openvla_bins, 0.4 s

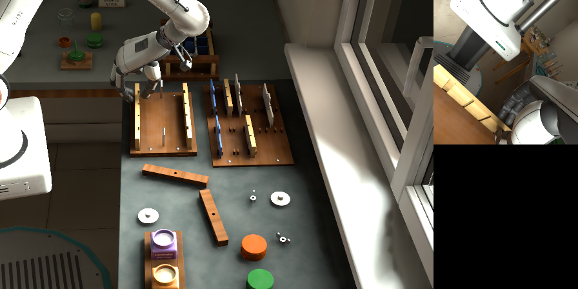R -218 -140 1790, -8 60 80, -99 2 -12, 20, tips 22 45 176, 34 87 178, 10 87 178, -14 57 89, -31 57 81. Base. Camera 1131, 5 -76 -65

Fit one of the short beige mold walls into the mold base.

136 99 102 127 97 101 38 128 128 128 128 128 128 128 128 128 128 129 130 128 127 129 128 128 128
